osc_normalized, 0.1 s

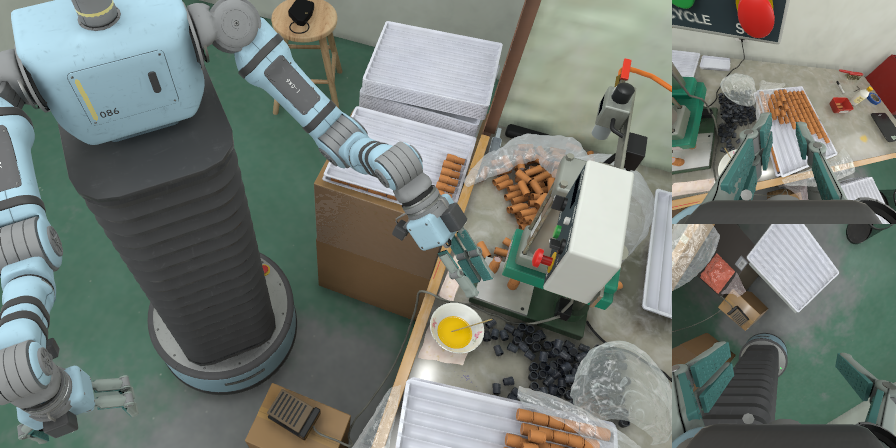R 553 -212 1126, 0 0 -100, 0 -100 0, 120. L 590 432 1176, 73 30 -61, 55 -80 25, 30. Camera 896 56 2005, -50 21 -84, 39 92 0

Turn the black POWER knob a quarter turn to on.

[0.000, 0.000, 0.000, 0.000, 0.000, 0.000, -1.00, -0.037, 0.082, 0.045, 0.003, -0.089, 0.067, 0.49]
